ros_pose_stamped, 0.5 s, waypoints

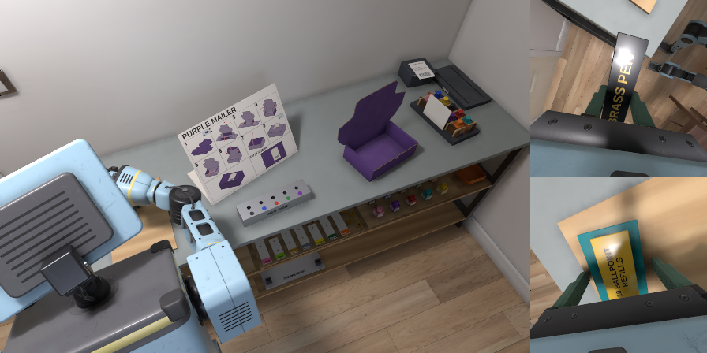R 634 -27 25, 11 -2 -99, -23 -97 -1, 110. L 421 223 121, 2 -10 -99, -98 -18 0, 41. Base. Camera -265 -228 1184, 54 -23 -81, -44 -90 -4
right_pose: {position: {x: 0.6340, y: -0.0274, z: 0.0254}, orientation: {x: 0.992, y: -0.116, z: 0.054, w: 0.003}}
right_gripper: {position: 0.1097}
left_pose: {position: {x: 0.4211, y: 0.2228, z: 0.1209}, orientation: {x: 0.767, y: -0.640, z: 0.041, w: 0.032}}
left_gripper: {position: 0.0410}
base: {forward: 0.0000, left: 0.0000, turn_left: 0.000}

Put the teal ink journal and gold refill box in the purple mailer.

right_pose: {position: {x: 0.6336, y: -0.0269, z: 0.0223}, orientation: {x: 0.992, y: -0.116, z: 0.054, w: 0.003}}
right_gripper: {position: 0.0687}
left_pose: {position: {x: 0.4209, y: 0.2226, z: 0.1210}, orientation: {x: 0.766, y: -0.640, z: 0.041, w: 0.032}}
left_gripper: {position: 0.0313}
base: {forward: 0.0000, left: -0.0002, turn_left: 0.000}
